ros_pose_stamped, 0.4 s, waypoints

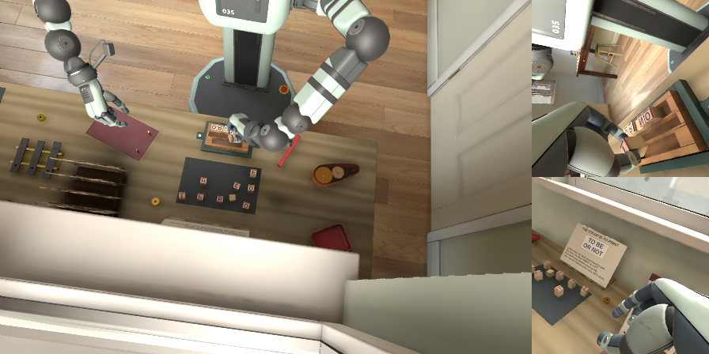R 495 -242 177, -4 53 -85, 99 13 4, 12, tips 13 22 104, 13 57 105, 5 36 62, -8 34 55. L 456 29 79, 20 -40 -90, 87 49 -3, 5, tips 13 -27 104, 13 -52 105, 6 -37 53, -9 -36 47. Base. Camera 857 101 1026, -30 4 -95, -14 99 8
right_pose: {position: {x: 0.4948, y: -0.2417, z: 0.1771}, orientation: {x: -0.628, y: -0.728, z: -0.194, w: 0.193}}
right_gripper: {position: 0.0124}
right_thumb: {thumb_x: 0.0129, thumb_y: 0.0216, thumb_z: 0.1043}
right_index: {index_x: 0.0133, index_y: 0.0570, index_z: 0.1053}
right_middle: {middle_x: 0.0054, middle_y: 0.0361, middle_z: 0.0620}
right_ring: {ring_x: -0.0083, ring_y: 0.0339, ring_z: 0.0552}
left_pose: {position: {x: 0.4558, y: 0.0287, z: 0.0785}, orientation: {x: 0.488, y: 0.843, z: -0.126, w: 0.190}}
left_gripper: {position: 0.0051}
left_thumb: {thumb_x: 0.0127, thumb_y: -0.0269, thumb_z: 0.1041}
left_index: {index_x: 0.0129, index_y: -0.0523, index_z: 0.1051}
left_middle: {middle_x: 0.0057, middle_y: -0.0368, middle_z: 0.0533}
left_ring: {ring_x: -0.0086, ring_y: -0.0359, ring_z: 0.0473}
base: {forward: 0.0000, left: 0.0000, turn_left: 0.000}

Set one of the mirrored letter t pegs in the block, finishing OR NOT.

right_gripper: {position: 0.0121}
right_thumb: {thumb_x: 0.0131, thumb_y: 0.0212, thumb_z: 0.1043}
right_index: {index_x: 0.0132, index_y: 0.0564, index_z: 0.1053}
right_middle: {middle_x: 0.0054, middle_y: 0.0363, middle_z: 0.0617}
right_ring: {ring_x: -0.0083, ring_y: 0.0338, ring_z: 0.0551}
left_pose: {position: {x: 0.4343, y: 0.0472, z: 0.0768}, orientation: {x: 0.608, y: 0.761, z: -0.153, w: 0.168}}
left_gripper: {position: 0.0000}
left_thumb: {thumb_x: 0.0137, thumb_y: -0.0375, thumb_z: 0.1011}
left_index: {index_x: 0.0140, index_y: -0.0428, index_z: 0.1021}
left_middle: {middle_x: 0.0056, middle_y: -0.0368, middle_z: 0.0540}
left_ring: {ring_x: -0.0086, ring_y: -0.0355, ring_z: 0.0480}
base: {forward: 0.0000, left: 0.0001, turn_left: 0.000}
